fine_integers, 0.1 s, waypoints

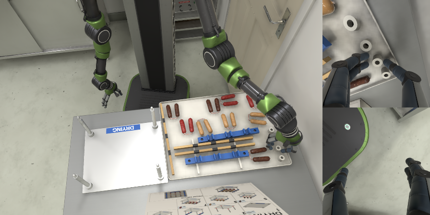R 146 -272 413, 14 -10 -99, 81 -57 17, 126, tips 0 -75 146, 12 74 147, -12 74 147. L 527 651 804, 3 -2 -100, 36 93 0, 31, tips 0 25 145, 12 -24 147, -12 -24 146. Base. Camera 959 277 1820, -49 -13 -87, -15 99 -6
14606,-27186,41256,26515,13777,1194,12610,0,-7494,14555,1152,7370,14671,-1151,7370,14671,52737,65095,80387,5620,30543,-171,3138,0,2459,14549,1152,-2399,14657,-1151,-2379,14645,0,0,0

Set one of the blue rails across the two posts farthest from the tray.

14614,-27208,41268,26525,13704,1228,12610,0,-7483,14560,1151,7360,14675,-1152,7360,14675,52725,65098,80417,5552,30649,-79,1892,0,1744,14550,1151,-1698,14659,-1152,-1678,14648,-5,-14,-1
